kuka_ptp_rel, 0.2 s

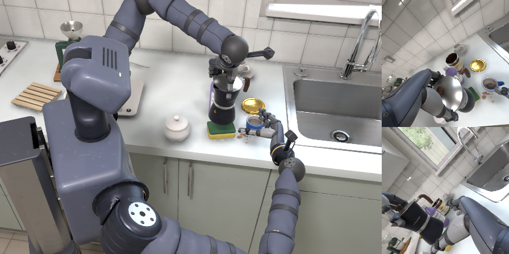R joints 60 26 -63 85 -49 34 -162, 546 91 145, -48 87 -9, 87 48 0, 96, tips 15 -12 123, 21 106 124, 4 106 125, -13 107 122, -28 104 102. L joints 138 25 -120 102 105 -105 135, 489 186 231, 0 0 -100, -26 -96 0, 80, tips 15 3 125, 21 -94 126, 4 -91 126, -12 -89 121, -27 -89 109. Torso joints 667. Base. Camera 4 -655 948, 30 67 -68, 93 -37 3

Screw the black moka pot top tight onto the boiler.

R: PTP_REL {A1 0.19, A2 -0.98, A3 -1.56, A4 1.35, A5 -1.44, A6 -2.62, A7 1.48}
L: PTP_REL {A1 0.03, A2 0.82, A3 0.25, A4 0.15, A5 0.05, A6 0.50, A7 -0.08}
L: GRIP(65.5)
L: SET_thumb({thumb_x -0.1, thumb_y 2.0, thumb_z 0.7})
